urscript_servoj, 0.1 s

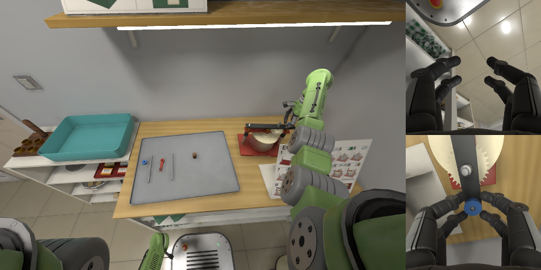R joints 31 57 16 35 53 -138 34, 608 -514 1066, 0 0 -100, 98 -22 0, 20, tips 18 -18 146, 18 18 147, -18 18 147, -18 -18 147. L joints -2 -18 -12 73 146 58 147, 130 255 546, -9 24 -97, -83 51 21, 40, tips 18 28 147, 18 -28 147, -18 -28 147, -18 28 147. Torso joints 776. Base. Camera 109 -7 1618, 64 -4 -77, -7 -100 0
servoj([0.5393, 0.9973, 0.2853, 0.6055, 0.9204, -2.4149, 0.5991]) # right
rq_move(215) # right
set_thumb([0.018, -0.018, 0.146]) # right
set_index([0.018, 0.018, 0.147]) # right
set_middle([-0.018, 0.018, 0.147]) # right
set_ring([-0.018, -0.018, 0.147]) # right
servoj([-0.0331, -0.3166, -0.2136, 1.2676, 2.5561, 1.0126, 2.5594]) # left
rq_move(174) # left
set_thumb([0.018, 0.028, 0.147]) # left
set_index([0.018, -0.028, 0.147]) # left
set_middle([-0.018, -0.028, 0.147]) # left
set_ring([-0.018, 0.028, 0.147]) # left
set_torso([0.776])
set_base([0.000, 0.000, 0.0000])

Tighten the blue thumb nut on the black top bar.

servoj([0.5394, 1.0409, 0.1591, 0.7117, 0.9569, -2.4637, 0.1032]) # right
rq_move(214) # right
set_thumb([0.018, -0.018, 0.147]) # right
set_middle([-0.018, 0.019, 0.147]) # right
servoj([-0.0332, -0.3146, -0.2143, 1.2645, 2.5561, 1.0106, 2.5609]) # left
rq_move(175) # left
set_base([0.000, 0.000, 0.0001])
